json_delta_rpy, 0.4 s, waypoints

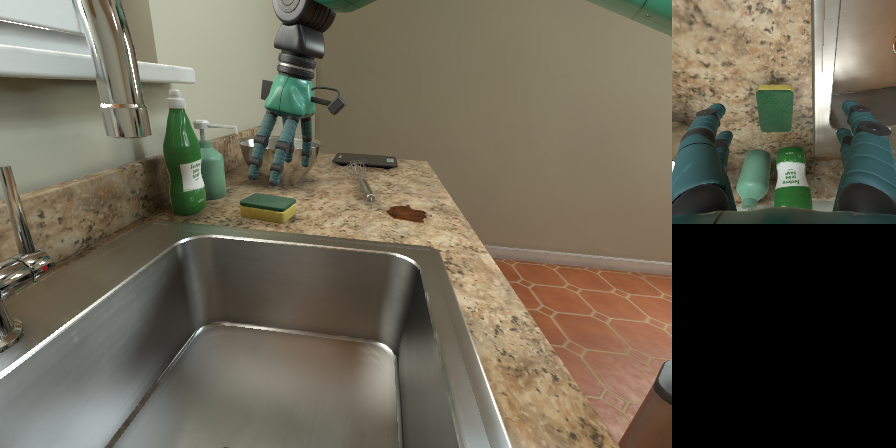R 294 -645 278, 10 -13 -99, 79 61 0, 126, tips 18 -74 147, 18 74 147, -18 74 147, -18 -74 147. Camera 576 -135 410, -58 -72 -39, -79 61 5

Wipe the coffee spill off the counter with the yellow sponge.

{"arm": {"position": {"x": 1.4, "y": -27.6, "z": -21.9}, "rotation": {"roll": -0.5, "pitch": -0.5, "yaw": -2.7}}}
